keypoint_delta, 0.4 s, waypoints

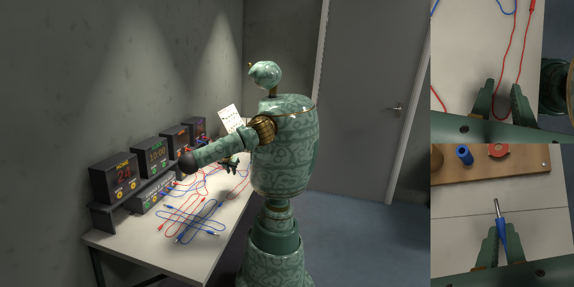R 276 702 1716, 13 90 41, 96 -1 -28, 12. L 80 626 1249, 22 90 38, 87 0 -49, 25. Base. Camera 753, -1 34 94, 100 2 0

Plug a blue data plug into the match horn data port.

R404430415471500495450500517 L500500500 B500500500
